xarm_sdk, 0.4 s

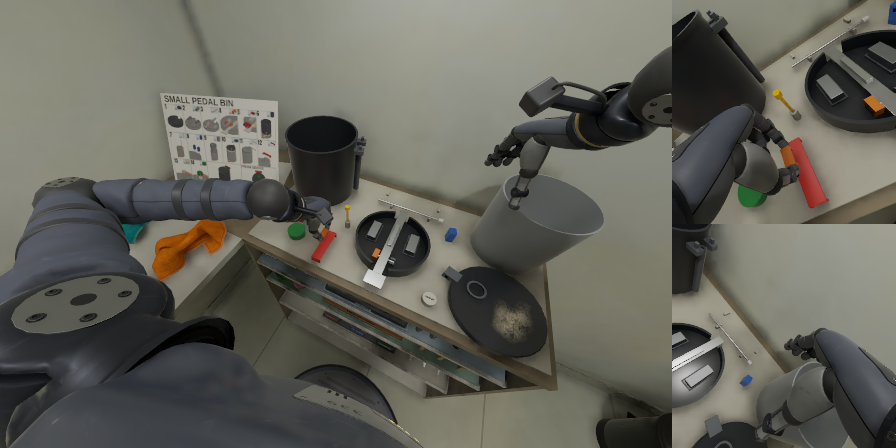R 536 -114 282, 0 0 -100, 96 30 0, 96, tips 15 -12 123, 21 106 124, 4 106 125, -13 107 122, -28 104 102. L 434 209 73, -1 -15 -99, -100 5 0, 12, tips 15 -28 124, 15 -66 125, 7 -45 63, -10 -43 56, -22 -42 51. Base. Camera 120 32 546, 58 26 -77, 41 -91 0
right.set_servo_cartesian([536.0, -114.2, 281.7, 179.9, -0.1, 107.2])
right.set_gripper_position(850)
right.move_thumb(15.0, -12.0, 123.1)
right.move_index(21.1, 105.6, 124.2)
right.move_middle(4.0, 106.3, 125.3)
right.move_ring(-12.5, 106.7, 121.6)
right.move_little(-28.1, 104.4, 102.2)
left.set_servo_cartesian([433.5, 209.4, 73.3, 180.0, -8.6, -92.7])
left.set_gripper_position(106)
left.move_thumb(15.4, -28.5, 124.4)
left.move_index(15.0, -65.8, 125.2)
left.move_middle(6.7, -45.1, 62.9)
left.move_ring(-10.1, -43.4, 55.7)
left.move_little(-21.9, -41.7, 51.1)
base.move(0.0, 0.0, 0.0)

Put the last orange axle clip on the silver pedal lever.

right.set_servo_cartesian([535.8, -114.5, 282.0, 179.9, -0.1, 107.2])
left.set_servo_cartesian([442.8, 107.7, 75.6, 179.9, -8.7, -92.8])
left.set_gripper_position(0)
left.move_thumb(16.3, -40.2, 121.4)
left.move_index(17.0, -54.5, 122.3)
left.move_middle(6.7, -45.1, 62.8)
left.move_ring(-10.2, -43.6, 55.4)
left.move_little(-21.2, -40.9, 51.0)
base.move(-0.1, 0.0, 0.0)
